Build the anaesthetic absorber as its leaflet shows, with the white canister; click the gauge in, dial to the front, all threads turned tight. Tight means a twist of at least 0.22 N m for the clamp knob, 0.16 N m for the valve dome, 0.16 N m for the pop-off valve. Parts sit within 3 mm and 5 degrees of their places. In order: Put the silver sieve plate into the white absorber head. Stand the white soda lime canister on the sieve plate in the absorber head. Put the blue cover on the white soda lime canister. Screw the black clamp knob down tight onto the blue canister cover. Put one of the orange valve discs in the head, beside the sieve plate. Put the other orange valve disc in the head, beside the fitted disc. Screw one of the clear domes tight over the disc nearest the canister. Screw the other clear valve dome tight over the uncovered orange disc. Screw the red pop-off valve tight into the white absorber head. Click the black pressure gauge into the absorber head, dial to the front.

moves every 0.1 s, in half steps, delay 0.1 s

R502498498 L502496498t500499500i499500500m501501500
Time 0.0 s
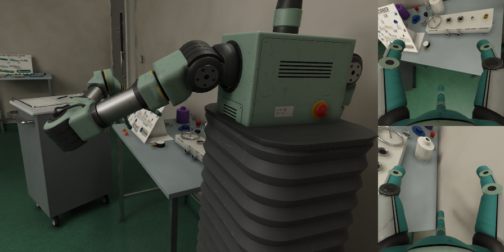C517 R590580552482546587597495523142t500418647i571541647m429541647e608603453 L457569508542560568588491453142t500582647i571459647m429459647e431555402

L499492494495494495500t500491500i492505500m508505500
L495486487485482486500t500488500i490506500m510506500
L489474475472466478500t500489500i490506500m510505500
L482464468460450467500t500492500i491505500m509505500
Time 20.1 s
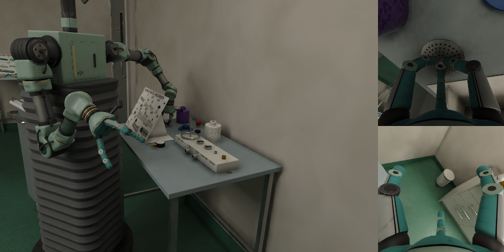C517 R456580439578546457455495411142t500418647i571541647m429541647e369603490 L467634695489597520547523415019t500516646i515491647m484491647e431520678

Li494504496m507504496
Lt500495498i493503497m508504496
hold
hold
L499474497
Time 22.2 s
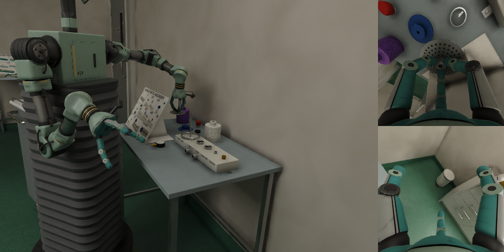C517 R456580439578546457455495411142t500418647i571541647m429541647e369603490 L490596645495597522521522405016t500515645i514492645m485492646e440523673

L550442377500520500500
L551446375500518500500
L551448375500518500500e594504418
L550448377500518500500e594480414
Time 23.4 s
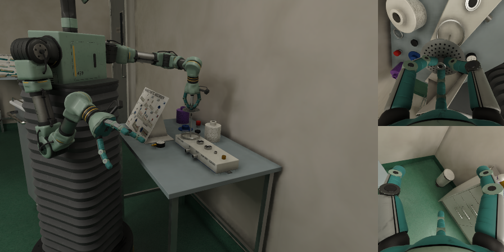C517 R456580439578546457455495411142t500418647i571541647m429541647e368603490 L509582601500597523499523403016t500515645i514492645m485492646e469522646

L498498499
hold
hold
Li491504496m512506494
hold
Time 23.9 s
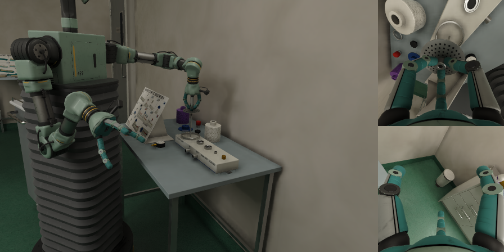C517 R456580439578546457455495411142t500418647i571541647m429541647e369603490 L509583601501597523498523403016t500515645i514492645m485492646e469523646

hold
L496506498496500503500t500494497i492503497m510505495
L497514496494500503500i493503497m509504495
L499522497494500503500t500495498i494502497m508504496
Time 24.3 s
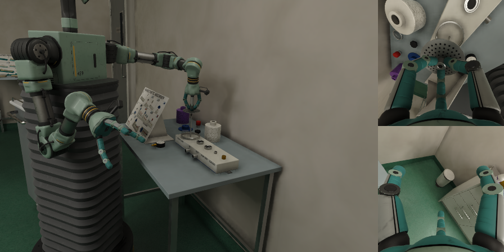C517 R456580439578546457455495411142t500418647i571541647m429541647e369603490 L509584601500598522498522402016t500515645i514492645m485491646e469523646

L499524497495500502500t500496498i494502497
L498528499m507504497
L496532498i494502498
L496542498500500500500
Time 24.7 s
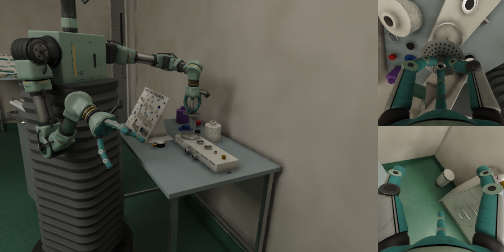C517 R456580439578546457455495411142t500418647i571541647m429541647e369603490 L510588601499598519498519402017t500515645i514492645m485491646e468526646

L496552498t500496498i495501498
L496558498504500500500m507504497
L496558498507500499500
L497542496513500500500m506503497
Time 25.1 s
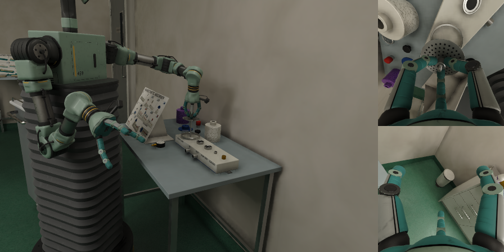C517 R456580439578546457455495411142t500418647i571541647m429541647e369603490 L509597601499598520498520402017t500515645i514492646m485491646e468530644

L497524496518500500500
L497508496521500499500
L496500495522500500500
L497498496524500501500
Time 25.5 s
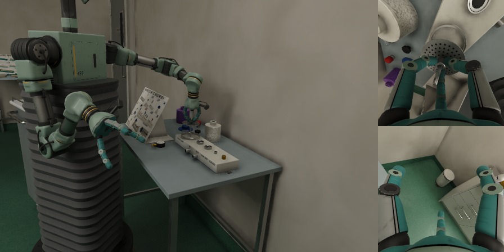C517 R456580439578546457455495411142t500418647i571541647m429541647e369603490 L510602600498596528498528404017t500515645i514491646m485491646e470532641

L497498496524500501500e528482454
L497498496524500501500
L497500496524500501500
L496516498520500501500e522494453
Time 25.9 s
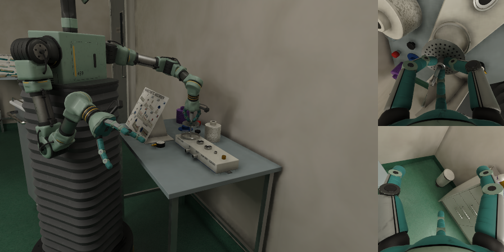C517 R456580439578546457455495411142t500418647i571541647m429541647e369603490 L510602600498592540498540408017t500515645i514491646m484491646e474530635

L496534498518500500500e519500454
L497552501t500499500i495503498m508505496e514510460
L496562503509500500500e511518461
L496566503e509522464
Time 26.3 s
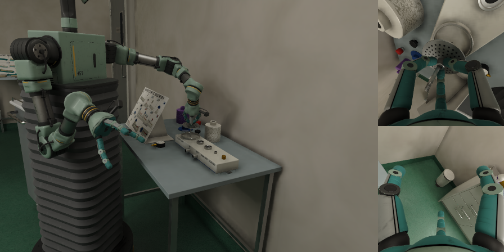C517 R456580439578546457455495411142t500418647i571541647m429541647e368603490 L510607600497587549498549413017t500514644i514491646m484490646e478529627

L496568503
L496564503
L496556503
L496540503
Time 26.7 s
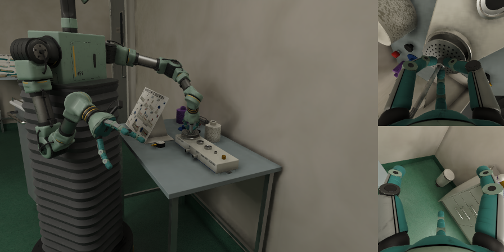C517 R456580439578546458455495411142t500418647i571541647m429541647e369603490 L510616600497586550497550413017t500514644i514491646m484490646e478532624

hold
hold
hold
Li494502497m509504496
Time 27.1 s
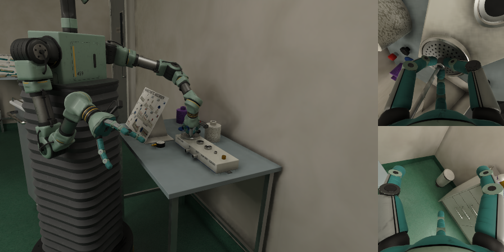C517 R456580439578546457455495411142t500418647i571541647m429541647e369603490 L510621600498587550497550413017t500514644i514491646m484490646e478535622

hold
Li497501498m505502498
L495498504t500501500i500501500m500501500
Lt500502500i501500500m499500500
Lt500502500i502499500m498499500
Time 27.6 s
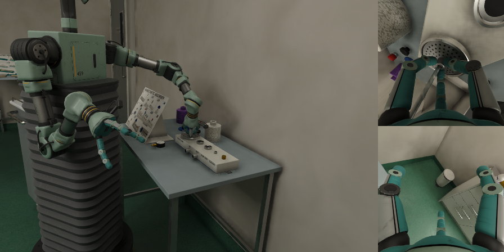C517 R456580439578546457455495411142t500418647i571541647m429541647e369603490 L510621600497586550497550413018t500515644i515491646m483490647e478536622

L497496501500498500500
hold
hold
hold
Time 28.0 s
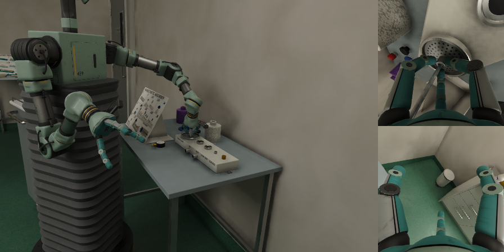C517 R456580439578546457455495411142t500418647i571541647m429541647e369603490 L509621600497586550498550413022t500517644i517490646m482489647e478536623

L498484499
L496472498
L497462496
L497462494
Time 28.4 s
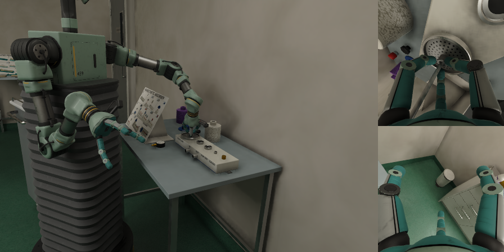C517 R456580439578546457455495411142t500418647i571541647m429541647e369603490 L510619600497586550498550413022t500517644i517490646m482489647e478535623

L497466485i501499500
L498470474t500503502
L499474459t500504502i502499501
L502472449t500504502
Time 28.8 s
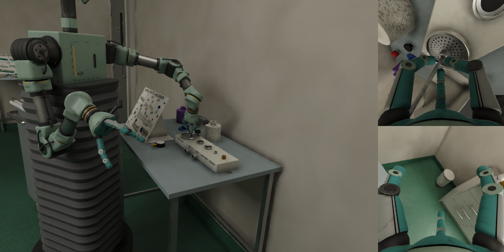C517 R456580439578546457455495411142t500418647i571541647m429541647e369603490 L509614598497587550498550413023t500518645i517489646m482489647e479531623

L506472449t500503501m499500500
L511472456499502497500t500506501i504498500m496498500
L519470472496502495500t500514500i511494500m489494500
L530468486494502495500t500521500i518490500m483490500
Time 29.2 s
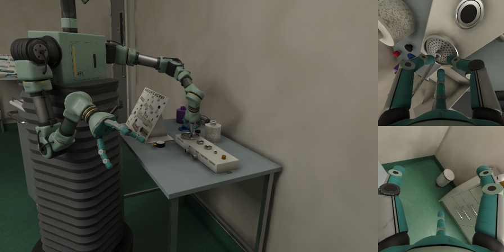C517 R456580439578546457455495411142t500418647i571541647m429541647e369603490 L511610590497587550498550413031t500523647i520488647m480488647e481529617

L542464501490502493500t500525500i522488500m478487500
L554460512489502490500t500526500i524486500m476486500
L565456518488502489500t500527500i525486500m475486500
L572452522487504486500t500520500i519489500m481489500
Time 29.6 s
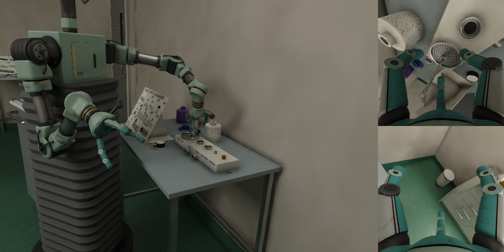C517 R456580439578546457455495411142t500418647i571541647m429541647e369603490 L520604590502589545499545411097t500558647i548472647m452472647e481525618

L573452524487504486500i511494499
L574450531486504484500
L572454544486506484500m505491500
L564460555485506485500m506492500
